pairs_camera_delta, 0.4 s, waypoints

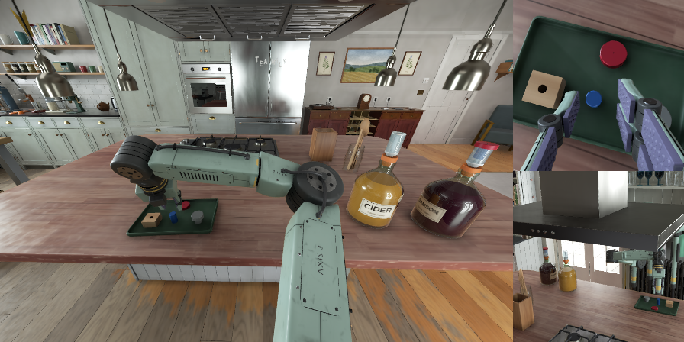R -276 105 549, -15 53 83, 95 -14 27, 38. Base. Head 21 28. Camera 443, 0 -88 -47

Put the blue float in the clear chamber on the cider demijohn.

position x=-8 y=+0 z=+3 rotation rx=+0.4 ry=-0.7 rz=-0.2 | head pan=-0.1 tilt=+0.0
